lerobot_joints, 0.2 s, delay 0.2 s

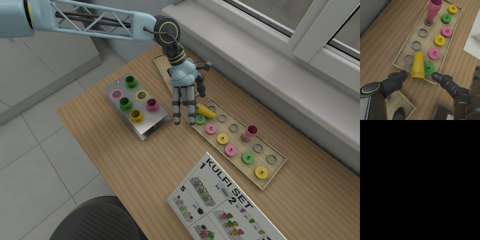R joints -29 86 -69 82 52 53 140, 792 -244 93, -11 -50 -86, -99 -2 14, 53, tips 0 -39 176, 30 122 160, 0 37 178, -30 125 157. Torso joints 624. Base. Camera 422 -352 689, 39 20 -90, 43 -90 -2
{"j1.pos": -28.8, "j2.pos": 85.6, "j3.pos": -68.6, "j4.pos": 82.1, "j5.pos": 52.1, "j6.pos": 53.1, "j7.pos": 140.5, "grip.pos": 35, "thumb_x.pos": 0.0, "thumb_y.pos": -39.2, "thumb_z.pos": 175.9, "index_x.pos": 30.3, "index_y.pos": 121.6, "index_z.pos": 159.8, "middle_x.pos": 0.0, "middle_y.pos": 36.8, "middle_z.pos": 177.9, "ring_x.pos": -30.3, "ring_y.pos": 124.6, "ring_z.pos": 157.0, "t1.pos": 624.1, "forward.pos": 0.0, "left.pos": 0.0, "turn_left.pos": 0.0}

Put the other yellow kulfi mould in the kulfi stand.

{"j1.pos": -28.9, "j2.pos": 88.3, "j3.pos": -68.2, "j4.pos": 81.3, "j5.pos": 53.7, "j6.pos": 52.3, "j7.pos": 141.2, "grip.pos": 35, "thumb_x.pos": 0.0, "thumb_y.pos": -39.9, "thumb_z.pos": 175.9, "index_x.pos": 30.3, "index_y.pos": 125.4, "index_z.pos": 156.1, "middle_x.pos": 0.0, "middle_y.pos": 36.4, "middle_z.pos": 177.8, "ring_x.pos": -30.3, "ring_y.pos": 124.4, "ring_z.pos": 157.2, "t1.pos": 625.8, "forward.pos": 0.0, "left.pos": 0.0, "turn_left.pos": 0.0}
